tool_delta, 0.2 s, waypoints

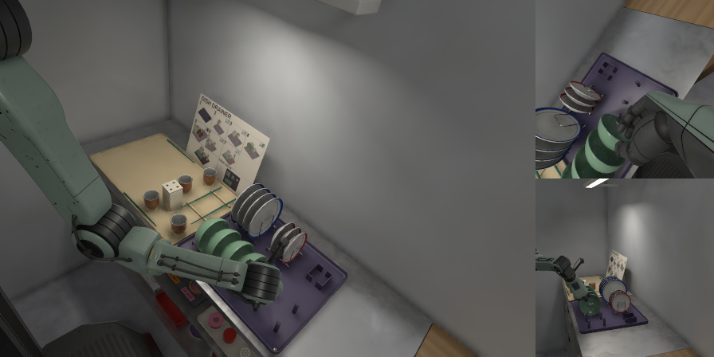R 86 760 529, -38 51 77, 65 74 -16, 14, tips 19 40 148, 30 73 150, 8 73 150, -13 48 80. Base. Camera 1729, 10 63 77, 99 -16 0

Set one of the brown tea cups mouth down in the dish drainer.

R517496504497493493505t500497500i500503500m500502500r500500500 B500500500
